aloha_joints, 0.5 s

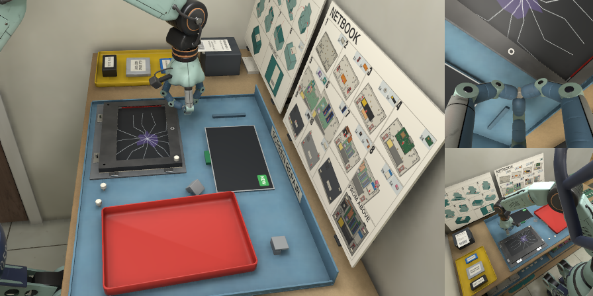R joints -23 26 88 -5 55 -63, 483 214 53, 0 1 -100, 1 100 1, 6, tips 0 -11 132, 11 6 132, -8 5 132. Torso joints 149. Base. Camera 297 -645 662, 25 73 -64, 96 -28 6
[-0.409, 0.462, 1.535, -0.085, 0.956, -1.108, 0.04, 0.000, -0.011, 0.132, 0.011, 0.006, 0.132, -0.008, 0.005, 0.132, 0.149, 0.000, 0.000, 0.000]

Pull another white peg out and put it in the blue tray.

[-0.161, 0.454, 1.527, -0.031, 0.961, -1.128, 0.16, 0.000, 0.012, 0.109, -0.020, -0.012, 0.094, 0.021, -0.011, 0.094, 0.149, 0.000, 0.000, 0.000]
